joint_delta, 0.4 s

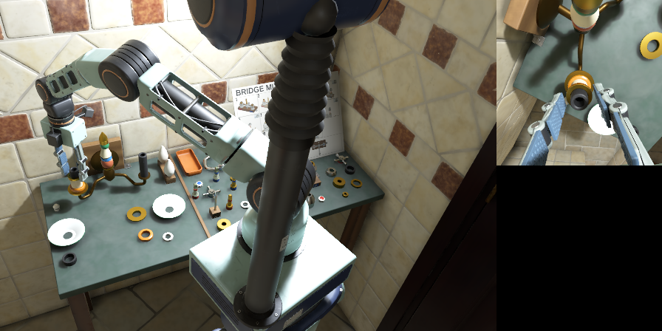R joints -25 64 -13 64 15 54 70, 637 197 140, 0 0 -100, -87 -50 0, 48. Torso joints 423. Base. Camera -355 473 1049, 53 -52 -67, -64 -76 9

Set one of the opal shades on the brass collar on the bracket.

R499480499506496514497500 B500500500
